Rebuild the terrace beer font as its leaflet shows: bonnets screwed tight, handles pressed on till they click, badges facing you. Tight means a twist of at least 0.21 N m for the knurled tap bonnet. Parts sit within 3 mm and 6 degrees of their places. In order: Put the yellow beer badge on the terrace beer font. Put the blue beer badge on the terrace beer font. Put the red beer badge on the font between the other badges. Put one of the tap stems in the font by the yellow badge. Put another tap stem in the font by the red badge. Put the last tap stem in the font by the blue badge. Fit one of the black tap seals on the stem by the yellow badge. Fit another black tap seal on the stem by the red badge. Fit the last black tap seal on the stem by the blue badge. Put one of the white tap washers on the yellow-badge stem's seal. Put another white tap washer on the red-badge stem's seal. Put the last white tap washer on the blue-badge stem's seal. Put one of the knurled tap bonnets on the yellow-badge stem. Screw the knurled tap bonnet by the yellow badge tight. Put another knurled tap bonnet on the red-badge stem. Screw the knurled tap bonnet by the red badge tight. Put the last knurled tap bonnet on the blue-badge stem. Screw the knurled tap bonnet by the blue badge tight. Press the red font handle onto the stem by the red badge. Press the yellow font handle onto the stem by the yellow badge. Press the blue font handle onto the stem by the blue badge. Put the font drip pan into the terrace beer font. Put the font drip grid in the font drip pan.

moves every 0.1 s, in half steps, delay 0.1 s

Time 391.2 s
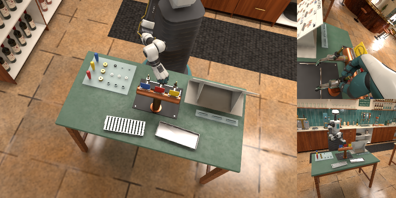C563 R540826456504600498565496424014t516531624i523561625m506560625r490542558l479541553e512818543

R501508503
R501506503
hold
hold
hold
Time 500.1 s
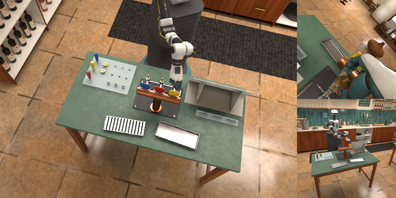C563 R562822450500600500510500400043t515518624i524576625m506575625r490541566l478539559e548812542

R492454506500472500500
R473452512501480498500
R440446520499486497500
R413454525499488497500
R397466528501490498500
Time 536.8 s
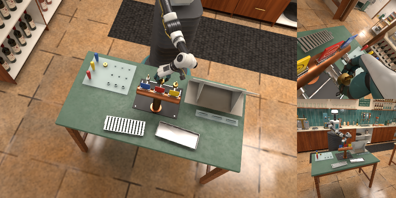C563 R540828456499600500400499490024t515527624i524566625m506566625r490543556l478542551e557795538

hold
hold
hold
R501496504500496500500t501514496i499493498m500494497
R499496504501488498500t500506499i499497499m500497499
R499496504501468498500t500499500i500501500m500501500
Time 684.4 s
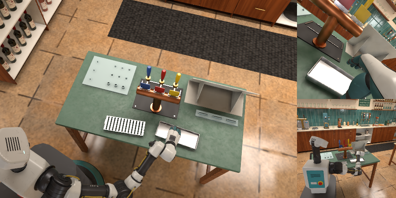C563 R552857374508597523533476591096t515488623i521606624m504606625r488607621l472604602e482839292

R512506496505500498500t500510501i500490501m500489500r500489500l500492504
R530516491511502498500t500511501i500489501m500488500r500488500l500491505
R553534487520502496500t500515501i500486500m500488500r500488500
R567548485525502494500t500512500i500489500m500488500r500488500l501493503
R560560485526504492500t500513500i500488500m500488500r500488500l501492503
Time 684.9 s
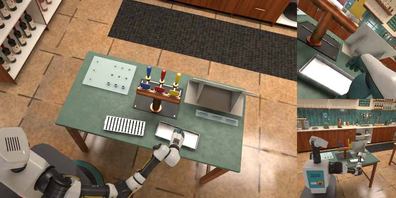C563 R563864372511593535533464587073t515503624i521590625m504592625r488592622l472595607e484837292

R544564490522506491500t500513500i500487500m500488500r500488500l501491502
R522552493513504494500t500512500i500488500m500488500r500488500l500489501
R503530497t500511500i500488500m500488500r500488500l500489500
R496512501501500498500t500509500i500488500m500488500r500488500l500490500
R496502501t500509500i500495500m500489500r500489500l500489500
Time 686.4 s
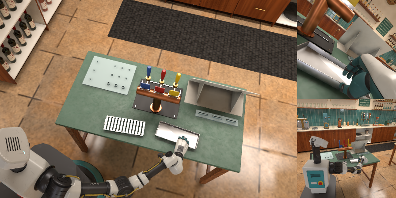C563 R570878371516588544533453582021t515529624i521565625m504565625r488566622l473568610e484837297

R494508498
R496508501
R496508501
R496506501
R494506498
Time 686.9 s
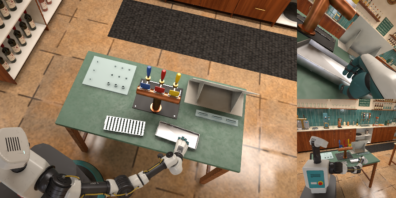C563 R570881371515588544533453582022t515528624i521565625m504565625r488566622l473568610e484837298

R494506498
hold
hold
Rt500503500i500497500m500497500r500496500l500496500
Rt500505500i500496500m500495500r500495500l500495500
Ri500495500m500495500r500495500l500494500
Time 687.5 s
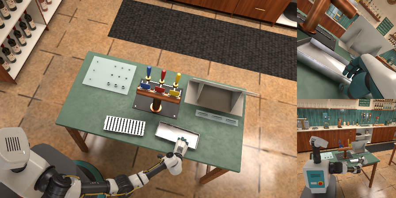C563 R570882371515588544534453582018t515530624i521563625m504563625r488563622l472565610e483837299

R496494499t500504500i500495500m500495500r500495500l500494500
Rt499504500i500495500m500495500r500495500l500494500
Rt499504500i500495500m500495500r500495500l500494500
Rt500504500i500495500m500495500r500495500l500494500
Rt500505500i500495500m500495500r500495500l500495500
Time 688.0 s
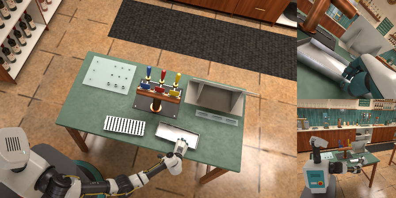C563 R570882371515588544533453582005t515536625i521556625m504555625r488556622l472556610e483837299

Rt500499500i500495500m500495500r500500499
Rt501510496i500495498m500498498r500497499l500497500
Rt503524490i499490495m501495497r500495498
Rt505536482i499485492m501493495r501495498
Ri499485492m501491495r501494497
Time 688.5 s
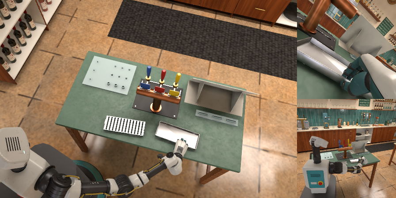C563 R570882371516589544533454582000t515539624i521552625m504553625r487555622l472553610e483837299

Ri499483492m500490495r501493497l501497499
Rr501494497
hold
hold
hold
Ri503482491
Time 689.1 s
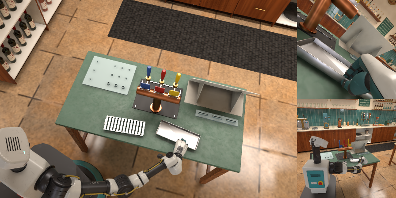C563 R570882371516589543533454582000t515540623i517553625m503553625r488554621l471551609e483837299

hold
R497492497
hold
hold
Rt503531484r500496498
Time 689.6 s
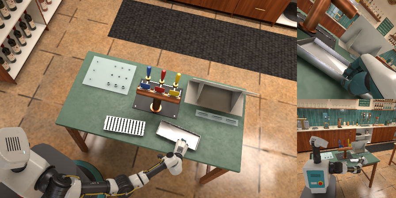C563 R570882371516589544533454582000t515540623i520553625m503553625r488554621l472551609e484837299

hold
R494488500
R494478500
R494468498
R494462498
R494464500504500501500
R494470500
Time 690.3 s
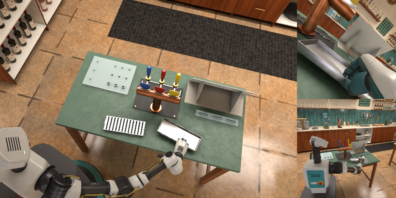C563 R570877371515589544534454582000t516541623i520554625m503552625r488553621l473550609e484837296

R494480498t502530484i499480490r500498500l500499500
hold
hold
hold
Rr500497499
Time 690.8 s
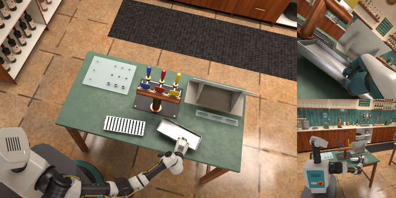C563 R570875371515588544534453582000t517541623i522554625m503552625r488553621l473549609e484837295

R496492501
R488484504
R476472509501502498500
R457456515501504498500t500530485m502490495r501497499l499500500
R438440521500506500500
R424430523500508500500
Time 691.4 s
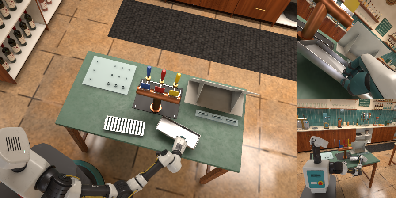C563 R564869374516588544535453581000t517541623i522554625m504552625r487553622l473549609e481841288

R417428520503508499500
R416428517503510499500
R413428514500512500500
R412426510500514500500m499491494l501500499
R414428504499514502500
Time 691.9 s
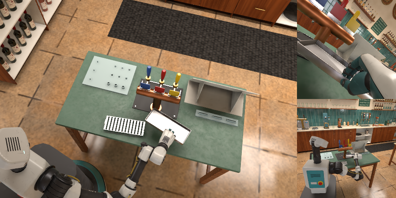C563 R543851378521589541542454578000t517540623i522554625m506552625r488553622l473549609e476845278

R413428500501518503500
R415430496499520502500
R413430493499524502500
R413428489499526502500
R416432486499526502500
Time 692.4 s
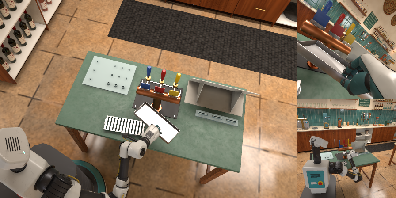C563 R523836377527589537555455570000t517540623i522554625m504552625r488552622l474550608e473850281

R419432483499528502500t499529485
R426438481499528502500
R431442480497526501500
R439452481497520501500
R456466487497514501500
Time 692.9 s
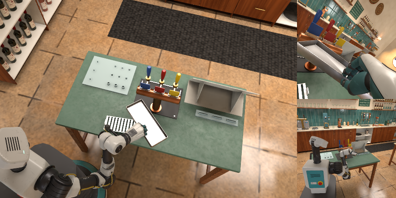C563 R503819371534590529573456553000t516540623i522554625m504552625r488552622l474550608e451859325

R475480493497508501500
R490490499
hold
hold
hold
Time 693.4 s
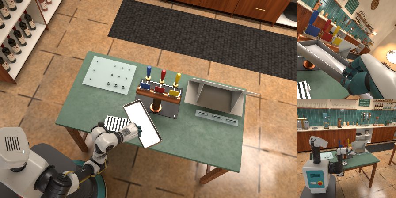C563 R499816369534590526576457549000t516540623i522554625m504552625r488552622l474550608e446858332

hold
hold
R496496501
R495496502t498529486i497479490r500496499
hold
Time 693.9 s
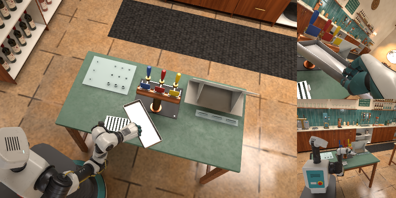C563 R499816370534590526576457550000t516540623i522554625m504552625r488552622l474550608e446858333

R496494501501500498500
R496494499
Rt498529485i498479489r501495498l499500500
B498503497
B494508491
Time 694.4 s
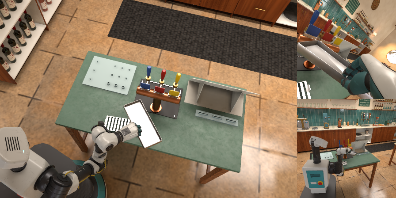C563 R499816370534590525576457549000t516540624i522553625m504552625r487552622l473550608e445858333

B490515484
B485521477
B481527470
B478531465
B476536460
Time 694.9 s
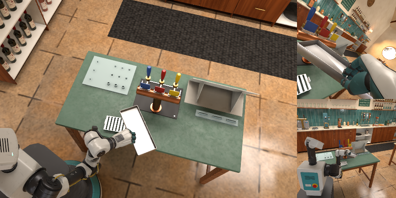C563 R489816357537590522580457542000t516540624i522553625m504552625r487552622l473550608e432857326

B473541455
B470545450
B468548447
B467550445
B466551444
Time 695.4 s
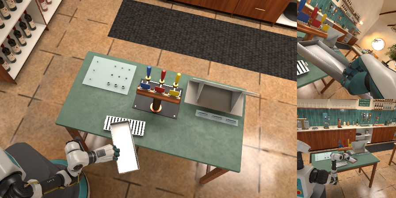C563 R467816335540590515586457527000t516540624i522553625m504552625r487552622l473550608e406857314

B466552443
B467551444
B467551443
B468548446
B469546450
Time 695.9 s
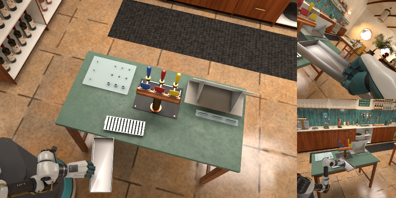C563 R438816315543590507590457509000t516540624i522553625m504552625r487551622l473550608e374858307

B471543453
Rt497529485i497478488m501491495r501495498l501499500 B475538458
B477534461
B480529468
B483524474
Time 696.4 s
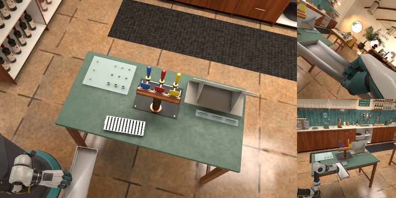C563 R414816304543590500590457495000t516540624i522553625m504552625r488551622l473549608e350858306

B488518480
B492511487
B496505494
B499502498
B501504499
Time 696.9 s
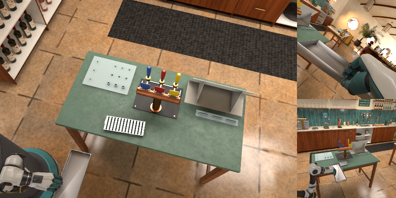C563 R408816302543590498590457491000t516540624i522553625m504552625r488551622l473549608e343858306

B502507498
B502511496
B502515495
B503519494
B503522493
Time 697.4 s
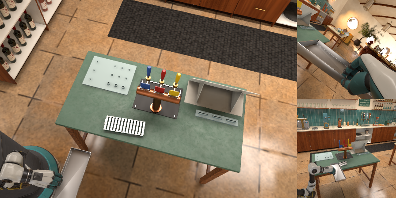C563 R406816307543590497590457490000t516540624i522553625m504552625r488551622l473549608e341857313

Rt497528486m501492496r501494497l499500500 B504525491
B505529490
B505531489
B505535488
B506538487
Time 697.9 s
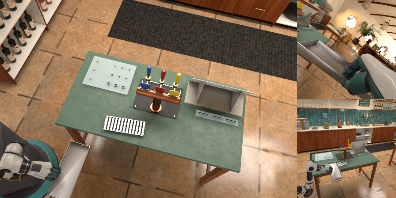C563 R402816317543590496589457486000t516540624i522553625m506552625r488551622l473549608e338858326

B507542486
Rl501499500 B508545485
B508547484
B508549483
B509552482
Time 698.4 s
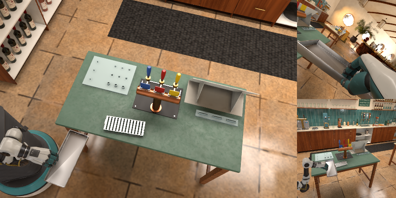C563 R397816334542590493588457481000t516540624i522553625m506552625r488551622l473549608e333858346

B510556480
B510558480
B510560479
B510562479
B511564478
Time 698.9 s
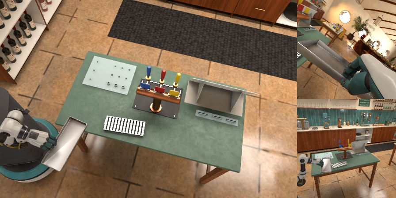C563 R391816355542590490587457475000t516540624i522553625m506552625r488551622l473549608e329858372

B511566477
B512568476
B512570476
B512570476
B513573475
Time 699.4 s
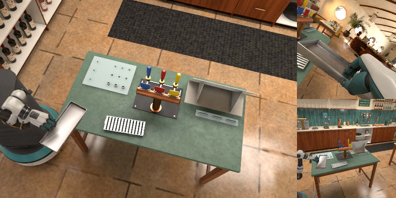C563 R387816381541590487584457467000t516540624i522553625m506552625r488551622l473549608e326858403

B513573475
B513575474
B513576474
B513577474
B513575474
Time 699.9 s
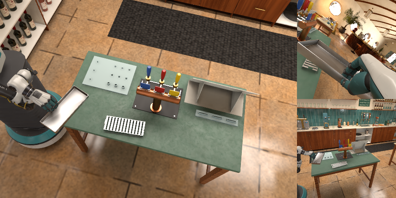C563 R385816410539590483581457459000t516540624i522553625m506552625r488551622l473549608e327858438

B514577473
B514577473
B514577473
B513576474
B513578474
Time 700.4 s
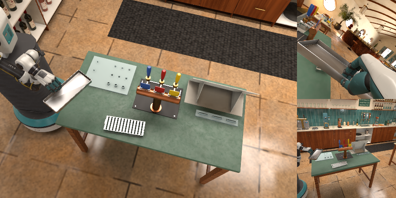C563 R386816439537590479576457451000t516540624i522553625m506552625r488551622l473549608e330858473

B513576474
B513575474
B514575474
B513574474
B513573475
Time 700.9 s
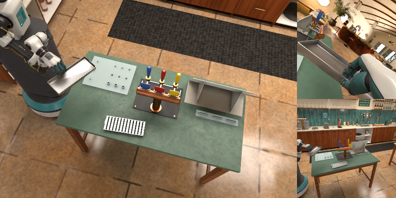C563 R390816468535590475571457444000t516540624i522553625m506552625r488551622l473549608e337858506

B512572476
B512569476
B512568476
B512566477
B511565478
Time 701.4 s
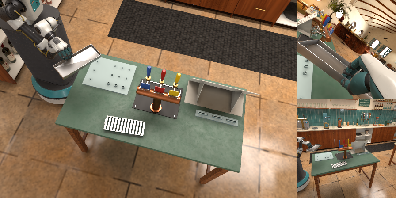C563 R395816494533590472566457438000t516540624i522553625m506552625r488551622l473549608e347858537

B511563478
B510562479
B510560479
Ri498478488m499493496r501493497 B510557480
B509553482
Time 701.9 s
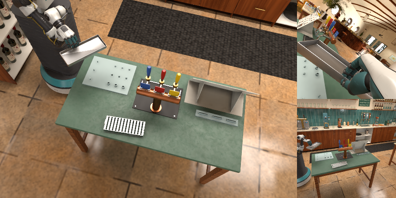C563 R402816517531590470561457433000t516540624i521553625m505552625r488551622l473549608e357858563

B508551483
B508549483
B508545484
B507542485
B506540486
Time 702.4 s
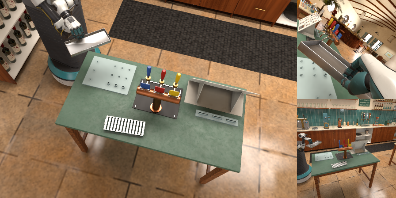C563 R409816533529590468557457430000t515540624i520554625m504552625r487550622l473548608e367858582

B506537488
B506534489
B505530490
Rl499500500 B504527490
B503523492
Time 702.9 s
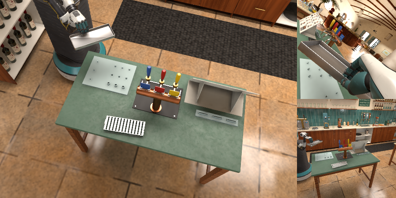C563 R414816545527590467554457427000t515540624i520554625m504552625r487550622l473548608e374858596

B503520493
B503516494
B502513495
B501510497
B501506498
